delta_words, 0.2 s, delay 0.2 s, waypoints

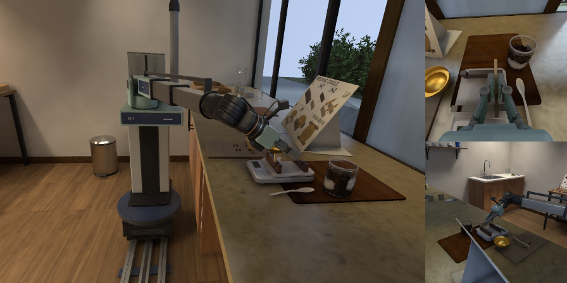R 245 263 658, 84 53 10, 12 0 -99, 5. Base. Camera 352, 2 34 94, 100 -5 0

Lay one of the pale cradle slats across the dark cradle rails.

R right 4 down 4 away 1 tipaway 0 close 5 B501500500
